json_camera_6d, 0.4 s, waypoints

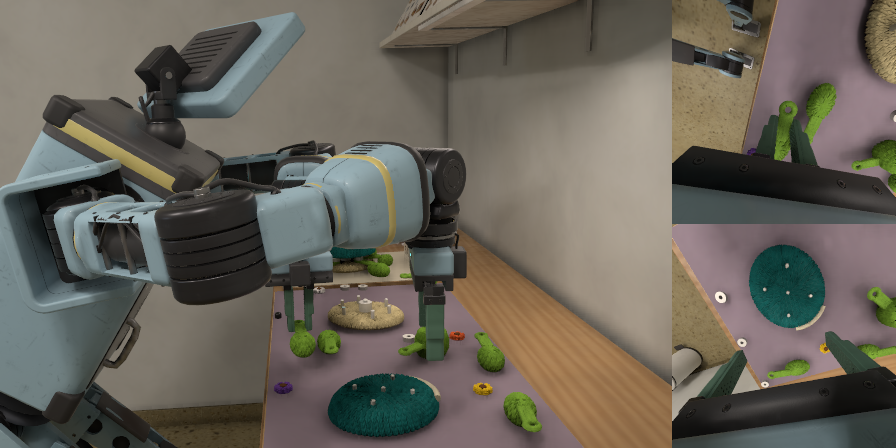R 124 143 815, 4 98 18, 6 -19 98, 110. L -61 167 1044, 2 98 19, 99 -5 16, 18. Base. Camera 440, -3 -98 -19
{"right": {"position": [0.124, 0.143, 0.815], "rotation": [-0.998, 0.024, 0.062, 0.057, -0.186, 0.981], "gripper": 0.110}, "left": {"position": [-0.061, 0.167, 1.044], "rotation": [-0.163, -0.184, 0.969, 0.986, -0.055, 0.155], "gripper": 0.018}, "base": [0.000, 0.000, 0.000]}

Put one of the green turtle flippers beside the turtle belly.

{"right": {"position": [0.124, 0.144, 0.815], "rotation": [-0.998, 0.024, 0.062, 0.057, -0.185, 0.981], "gripper": 0.110}, "left": {"position": [-0.012, 0.133, 1.093], "rotation": [-0.606, -0.138, 0.784, 0.795, -0.135, 0.591], "gripper": 0.000}, "base": [0.000, 0.000, 0.000]}
